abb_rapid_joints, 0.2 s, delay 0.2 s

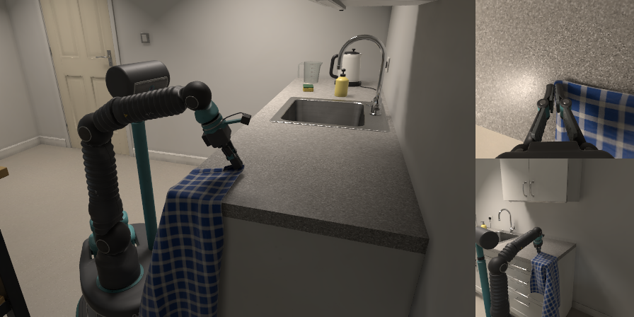R joints -44 -4 80 14 80 170, 353 367 941, 11 45 -89, 83 -53 -17, 2. Torso joints 139. Camera 1159 -19 1333, -83 40 -39, 44 90 -1
MoveAbsJ [-44.4,-4.0,80.3,14.4,80.0,169.6], vmax, fine, tool0;
g_MoveTo 2.3;
Set_torso [139.4];

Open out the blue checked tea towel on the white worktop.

MoveAbsJ [-52.6,3.8,73.0,17.3,75.5,169.2], vmax, fine, tool0;
g_MoveTo 0.0;
